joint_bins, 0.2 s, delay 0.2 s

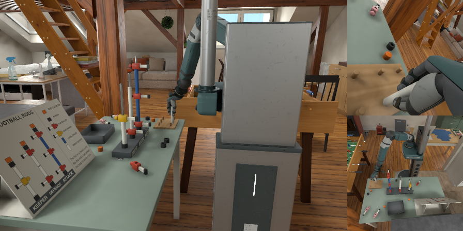R joints -38 59 95 -12 0, 531 391 73, 0 0 -100, 79 62 0, 11, tips 15 31 124, 21 58 125, 4 57 125. Torso joints 696. Base. Camera -954 154 504, 95 15 -28, 15 -99 0

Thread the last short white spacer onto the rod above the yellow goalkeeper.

128 116 134 134 128 0 128 128 128 128 128 128 128 128 128 128 128 128 128
